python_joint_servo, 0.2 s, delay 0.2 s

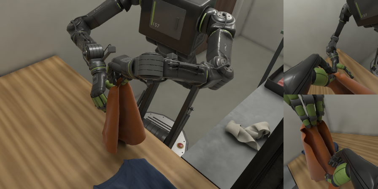R joints 51 29 -59 103 55 -46 67, 502 54 201, -15 75 -65, 98 20 0, 25, tips 15 27 124, 21 67 125, 4 67 125, -12 68 121, -28 70 109. L joints 86 24 -59 58 121 -98 -67, 523 85 353, -9 -23 -97, 33 91 -24, 0, tips 15 -39 125, 22 -50 126, 7 -50 126, -13 -47 122, -28 -49 109. Torso joints 444. Base. Camera 1126 504 964, -65 -36 -67, -57 81 11
right.servo_j([0.898, 0.514, -1.032, 1.794, 0.956, -0.798, 1.174])
right.gripper.move(0.025)
right.move_thumb(0.015, 0.027, 0.124)
right.move_index(0.021, 0.067, 0.125)
right.move_middle(0.004, 0.067, 0.125)
right.move_ring(-0.012, 0.068, 0.121)
right.move_little(-0.028, 0.070, 0.109)
left.servo_j([1.506, 0.425, -1.036, 1.013, 2.117, -1.702, -1.169])
left.gripper.move(0.000)
left.move_thumb(0.015, -0.039, 0.125)
left.move_index(0.022, -0.050, 0.126)
left.move_middle(0.007, -0.050, 0.126)
left.move_ring(-0.013, -0.047, 0.122)
left.move_little(-0.028, -0.049, 0.109)
torso.move(0.444)
base.move(0.000, 0.000, 0.000)

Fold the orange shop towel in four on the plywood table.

right.servo_j([0.897, 0.511, -1.032, 1.794, 0.951, -0.800, 1.177])
right.move_thumb(0.015, 0.026, 0.124)
left.move_thumb(0.020, -0.076, 0.106)
left.move_index(0.019, -0.030, 0.116)
left.move_middle(0.005, -0.039, 0.120)
